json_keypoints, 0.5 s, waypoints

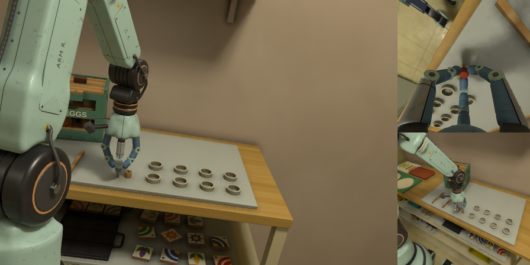R 323 -116 51, 0 0 -100, 100 8 0, 16, tips 0 -15 146, 15 8 146, -15 9 146. Base. Camera -518 -192 488, 93 -13 -35, -7 -98 18
{"arm": {"points": [322.3, -115.7, 171.1, 304.5, -117.3, 51.1, 340.8, -114.5, 51.2], "thumb": [0.0, -14.9, 146.3], "index": [14.5, 8.5, 146.1], "middle": [-14.6, 8.5, 146.3]}, "base": [0.0, 0.0, 0.000]}

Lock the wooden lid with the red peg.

{"arm": {"points": [322.3, -115.7, 171.1, 312.6, -116.7, 51.1, 332.6, -115.1, 51.1], "thumb": [0.0, -2.8, 141.2], "index": [0.6, 0.4, 138.7], "middle": [-0.4, 0.3, 138.9]}, "base": [0.1, -0.1, 0.000]}
